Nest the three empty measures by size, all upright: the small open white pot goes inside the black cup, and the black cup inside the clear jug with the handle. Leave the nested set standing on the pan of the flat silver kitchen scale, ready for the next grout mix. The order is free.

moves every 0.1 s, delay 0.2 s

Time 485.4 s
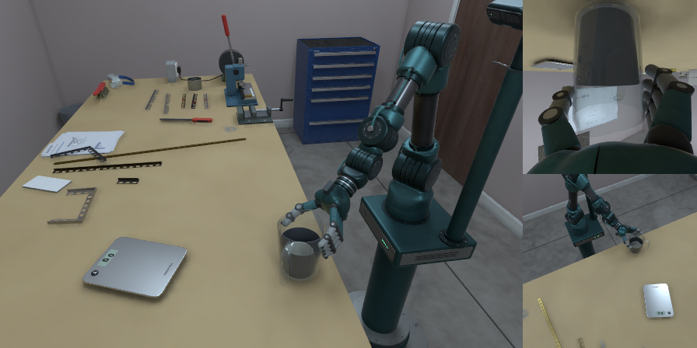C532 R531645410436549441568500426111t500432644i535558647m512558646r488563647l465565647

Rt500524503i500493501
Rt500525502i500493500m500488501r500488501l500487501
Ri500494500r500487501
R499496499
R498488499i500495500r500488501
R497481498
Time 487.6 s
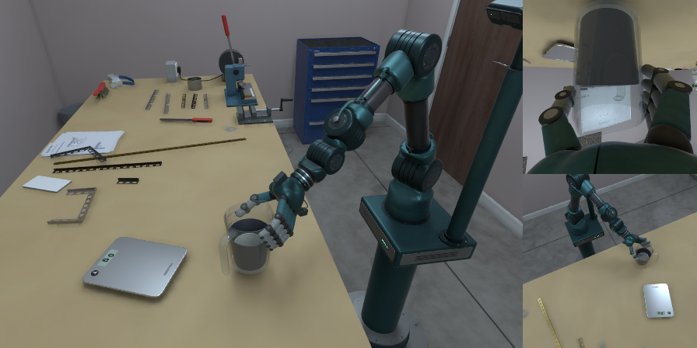C532 R497636407429549450558500418106t500435645i535553647m512557647r488560647l465561646

R446498500499504500500
R445499499500504501500
R445498499500504501500
R446498499500504501500
R445498500500504501500
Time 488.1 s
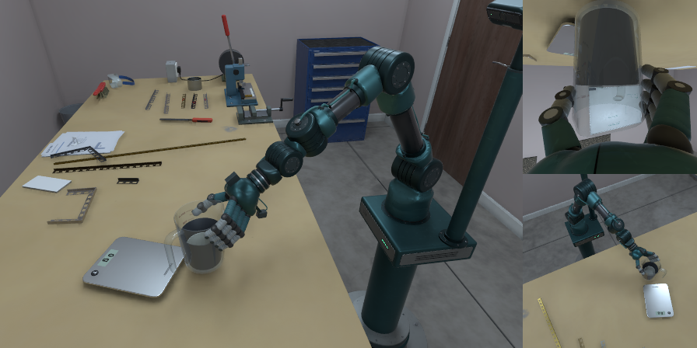C532 R468636407425549455551500414106t500435645i535553647m512557647r488560647l465561646

R446499499500503501500
R449499499499503500500
R455499500499503500500
R468503500
R481508499
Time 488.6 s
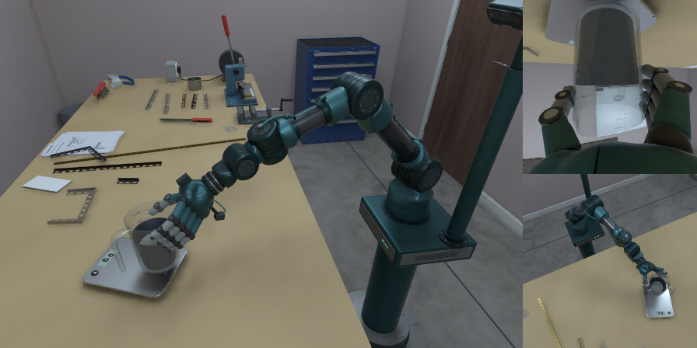C532 R439635406422549460546500411106t500435645i535553647m512557647r488560647l465561646

R491512500
R497512500
R499508500500500501500
hold
hold
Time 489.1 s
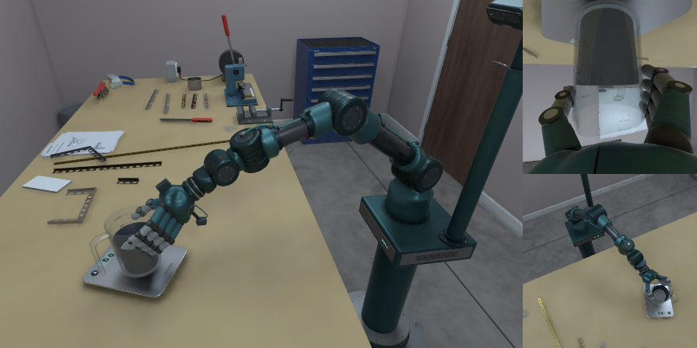C532 R429640406422549461544500410106t500435645i535553647m512557647r488560647l465561646

hold
Rt500512502i500498500m500495500r500494501l500494501
Rt500501500i500500501m500500501r500500501l500500501
Rt500499500i500501500m500501500r500501500l500501500
hold
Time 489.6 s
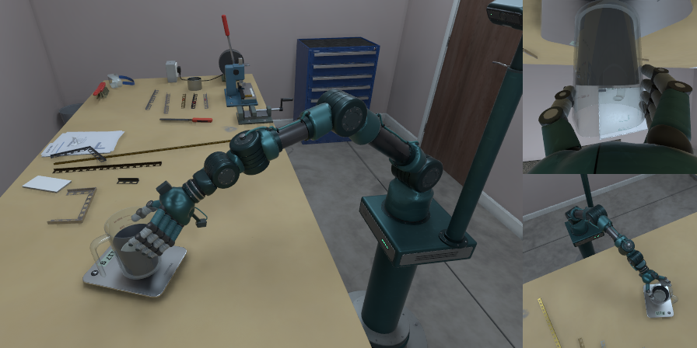C532 R429640405422549461544500410106t500435645i535553647m512557647r488560647l465561646

Rt500499500i500501500m500501500r500501500l500501500
Ri500502500
Rt500496500i500505500m500505500r500505500l500505500
Rt500493500i500512500m500509500r500507500l500507500
Rt500492500i500512500m500508501r500507501l500506501
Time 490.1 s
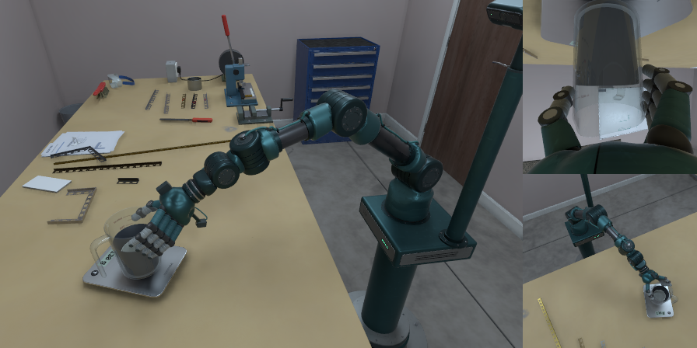C532 R429640405421548461544500410111t500432644i535555647m512560647r488563647l465564646

Rt500494500i500511500m500507500r500506500l500506500
Ri500509499m500507500r500505500
hold
hold
hold
